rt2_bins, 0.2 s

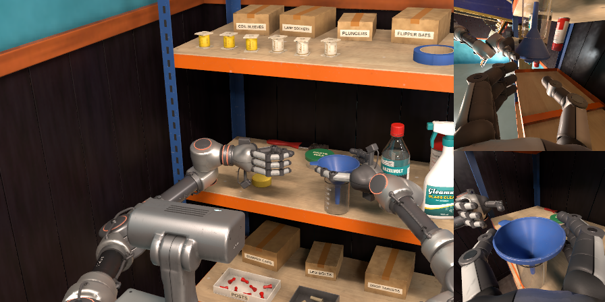R 810 -41 141, 53 85 -1, 85 -53 0, 108, tips 0 -65 144, 23 54 147, 0 61 146, -23 54 147. L 769 97 155, 25 -97 0, 97 25 0, 43, tips 0 31 145, 23 -29 146, 0 -29 147, -23 -29 146. Base. Camera -659 -481 839, 81 43 -39, 45 -89 -5

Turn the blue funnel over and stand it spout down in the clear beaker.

0 128 128 122 128 128 128 67 128 128 128 128 128 128 128 128 128 128 128 128 128 128 128 128 128 128 168 128 128 128 128 128 128 128 128 128 128 128 128 128 128 128
